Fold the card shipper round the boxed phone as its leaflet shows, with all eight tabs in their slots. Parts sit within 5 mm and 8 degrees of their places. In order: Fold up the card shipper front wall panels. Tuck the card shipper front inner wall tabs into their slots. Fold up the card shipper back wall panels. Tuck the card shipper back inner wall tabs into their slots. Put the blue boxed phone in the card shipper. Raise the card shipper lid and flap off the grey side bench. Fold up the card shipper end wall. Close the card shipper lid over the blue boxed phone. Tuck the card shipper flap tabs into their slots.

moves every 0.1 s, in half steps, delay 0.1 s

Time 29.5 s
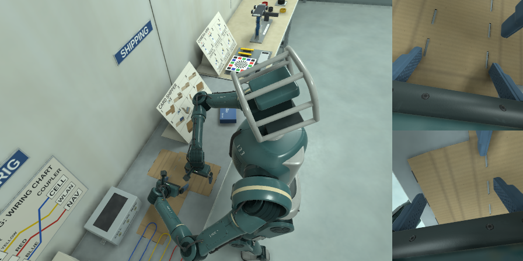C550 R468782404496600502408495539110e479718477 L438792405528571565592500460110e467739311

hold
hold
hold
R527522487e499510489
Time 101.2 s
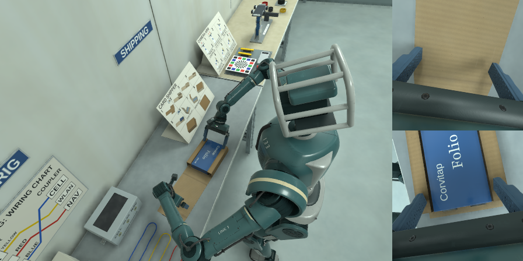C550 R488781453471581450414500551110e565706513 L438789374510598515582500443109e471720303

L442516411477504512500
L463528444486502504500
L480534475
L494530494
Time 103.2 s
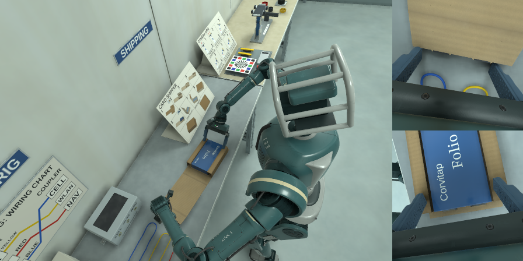C550 R488781453471581450414500551110e565706513 L426792356487599508581515443109e476717293

L503488509507484498500e500490494
L501482504510486486500
L503474509519494472500
L509472513524500462500
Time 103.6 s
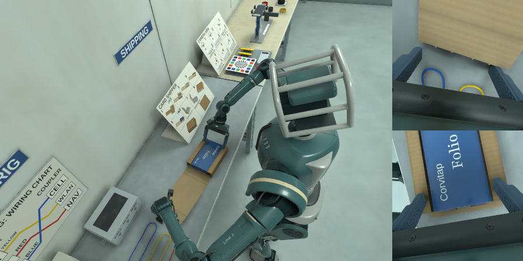C550 R488781453471581450414500551110e565706513 L427789356485598512585519452109e477715290

L506480514520502470500
hold
L501498509
hold
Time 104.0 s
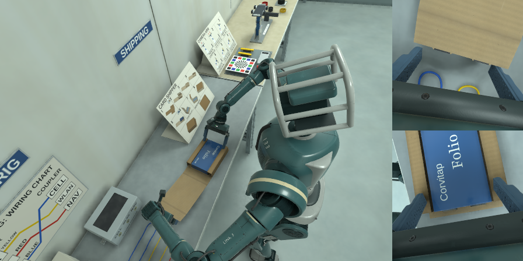C550 R488781453471581450414500551110e565706513 L428785357503597523587509452109e476714291

L503494509503498497500
L511462520512500483500
L521426534523500467500
L530406551533504466500
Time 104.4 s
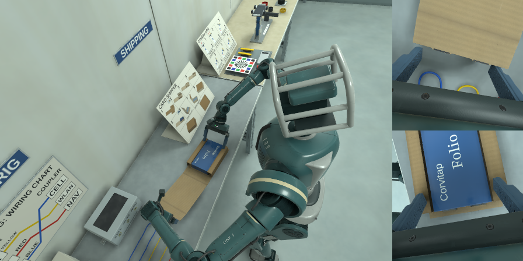C550 R488781453471581450414500551110e565706513 L428782357507596526588506452109e476714291

L537402564540508471500
L544410574543508476500
L549420584541508475500
L552434587534506477500
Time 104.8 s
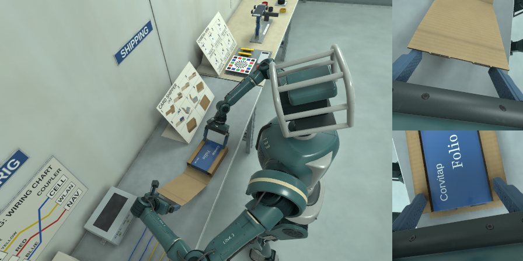C550 R488781453471581450414500551110e565706513 L436762370529583549586500449109e475712292

L551444585529502482500
L551456585521500488500
L547476579511500493500
L540524567498500499500
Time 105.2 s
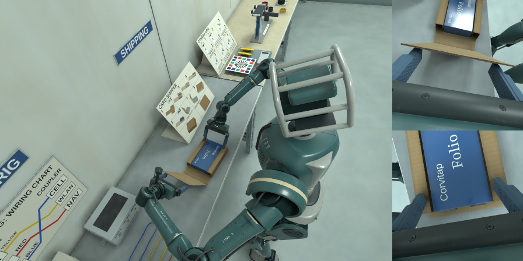C550 R488781453471581450414500551110e565706513 L447750387540566563585500447109e473715295

L532574554487500507500
L526606546474500515500
L523612541464500522500
L517612533455500530500
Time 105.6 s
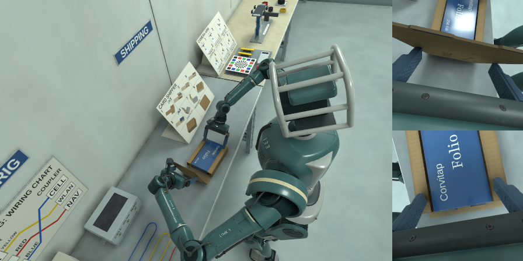C550 R488781453471581450414500551110e565706513 L455762399537573558585499447109e471719303

L512612523450500533500
L506602514446500533500
L502590507443500535500
L499562504450500533500
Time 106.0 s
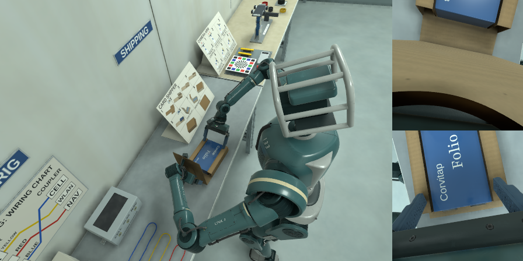C550 R488781453471581450414500551110e565706513 L458784404519594528584500446109e467721317

L499538502461500526500
L500524500476498516500
L501518503489500507500
L505510510
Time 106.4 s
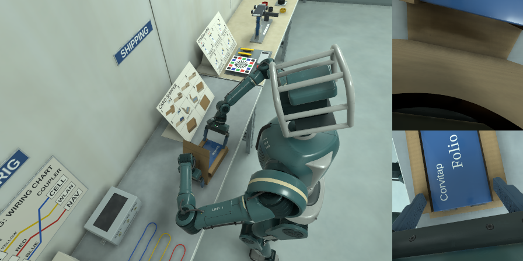C550 R488781453471581450414500551110e565706513 L458794405500600501585500447109e465722332

L511506520
L511496520
L509484513505500497500
L508476515516502490500
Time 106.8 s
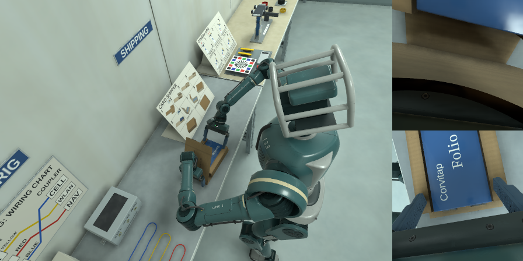C550 R488781453471581450414500551110e565706513 L459794406499600498585500447109e466722335

L511470520526502483500
L514472523534502479500
L515472528536502478500
L518478531534502479500e506506468
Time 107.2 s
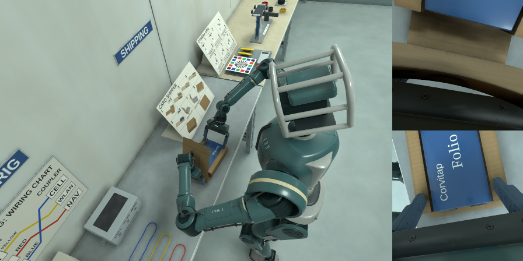C550 R488781453471582450414500551110e565706513 L459790407507599511585500447109e466722328

L520484536531502482500
L524490539528502484500
L524498537523502486500
L522506532
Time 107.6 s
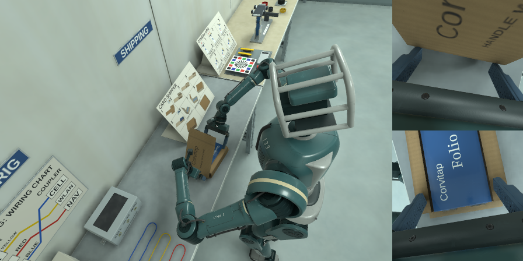C550 R488781453471582450414500551110e565706513 L462785412519593531585500447109e467723323

L519510527
L513512519
hold
hold
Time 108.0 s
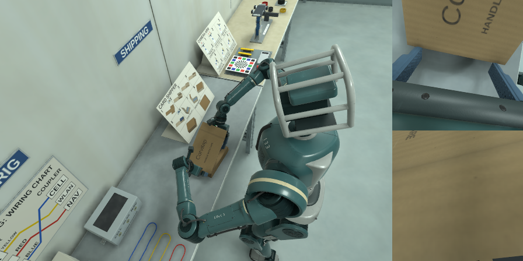C550 R488781453471581450414500551110e565706513 L465784416522591536585500447109e467725324

L503496503
L506478508
L518468529
R500516500 L526472544
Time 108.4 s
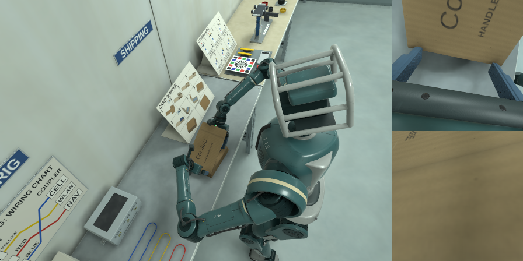C550 R488781453471581450414500551110e565706513 L466781417522591535585500447109e467724324

R503504503 L522486536
R509490511 L508496515501500498500
R527486540508500496500
R544486568512502495500 L500500500
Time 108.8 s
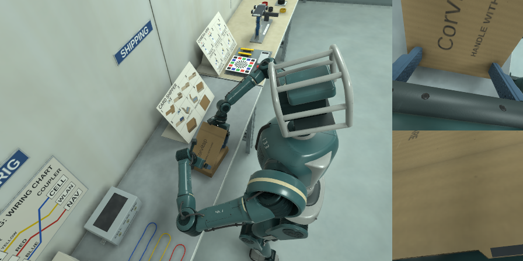C550 R490780454471582451414500551110e566705513 L469778423523591536585500447109e466724329

R553490586518502491500 L501504503
R550490582521500486500e546472508 L503510505
R532490552527498481500e505472504 L503518505
R511492518531500480500 L503522505
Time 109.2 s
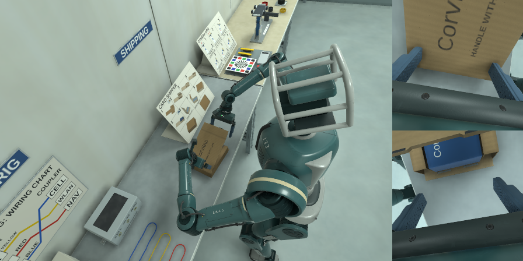C550 R500778471478590462414500552110e577700516 L470779424523591536585500447109e466724330

R490502486530500484500 L501518503
R481518473523500486500
R486546477516500490500
R493568489
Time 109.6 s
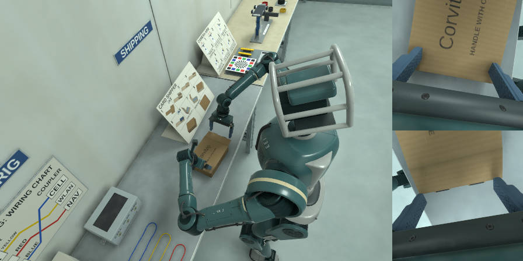C550 R498781468489598481414500551110e564699514 L470781424523590536585500447109e467725330

R499570497503500499500
R498558499
R493534489
R486514477
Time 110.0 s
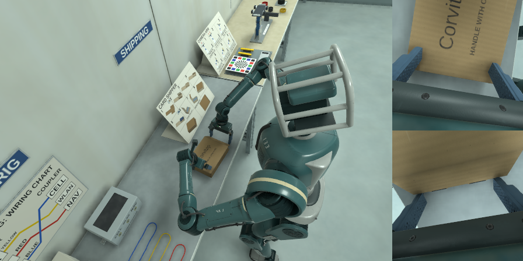C550 R498792468490598482414500552110e561704513 L470781424523590536585500447109e467725330

R482500471
R483496474e475496492
R489496482 L500512500
R493498489 L500518500
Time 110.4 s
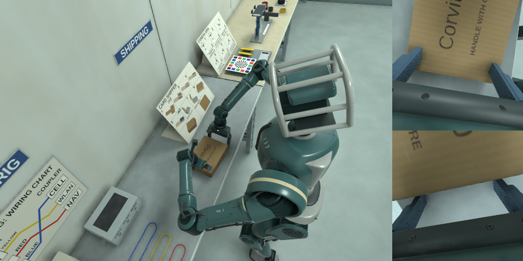C550 R495793463490598482414500552110e556705511 L470781424523590536585500447109e467725330

R495500494 L500520500
R495500494 L500522500
R495500494
R495500494
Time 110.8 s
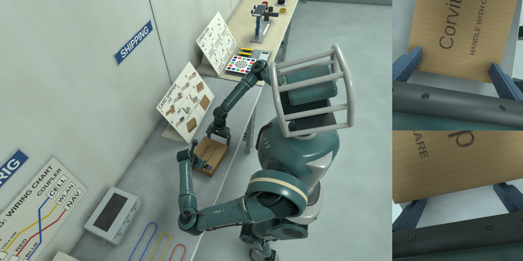C550 R495793461489598482414500552110e555705510 L470782424523590536585500447109e467725330

R494500494
hold
R494500494 L500522500
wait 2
R503492509495498503500 L499498497
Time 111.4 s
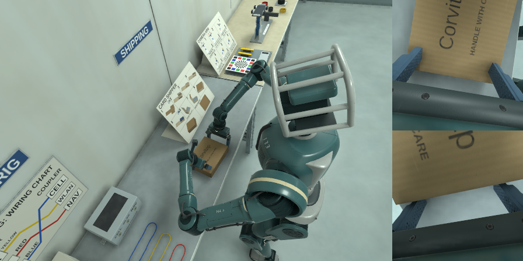C550 R495793461490598483414500552110e554705510 L470782424523590536585500447109e467725330

R515478526492498506500 L495472490500500500500
R524446539484500510500 L483446474506500495500
R524416537475500513500 L474434456513500493500
R518412531474500515500 L468442448515500492500
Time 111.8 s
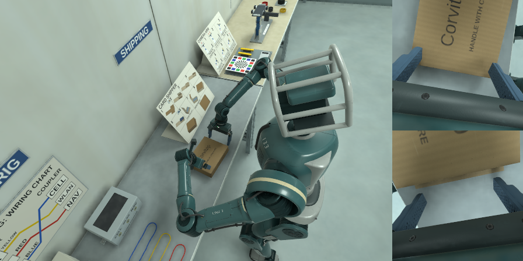C550 R497787466486596477414500551110e563702513 L468776422524590537585500447109e466723327

R514424523477500514500 L471452453513500491500
R510444516482500509500 L479464466508500494500
R507460513487500507500 L486476479506500495500
L493488489
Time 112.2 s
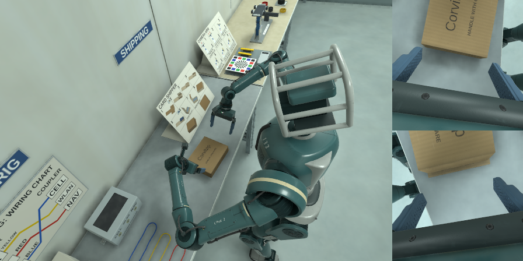C550 R500771471477590462414500551110e579698516 L463766412528585545585500447109e467720315

R501496503497500501500
hold
hold
R500500500
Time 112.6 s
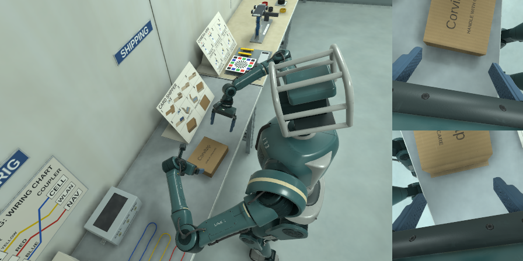C550 R501769472476588460414500551110e582697516 L462764411529584546585500447109e467719314

hold
hold
hold
hold
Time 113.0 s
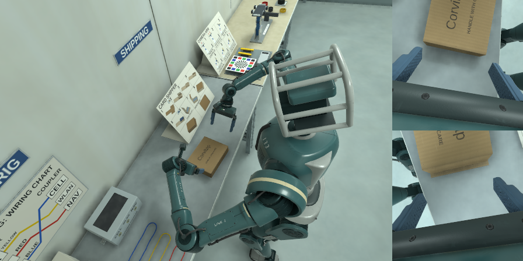C550 R501769472476588460414500551110e582697516 L462764411529584546585500447109e467719314

hold
hold
hold
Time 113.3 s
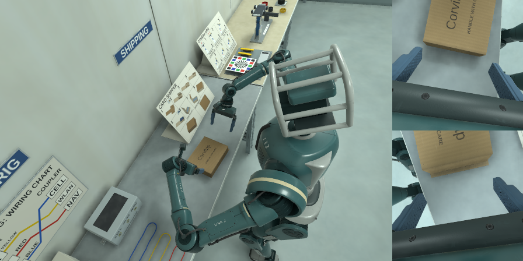C550 R501769472476588460414500551110e582697516 L462764411529584546585500447109e467719314

hold
hold
hold
hold
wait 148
done
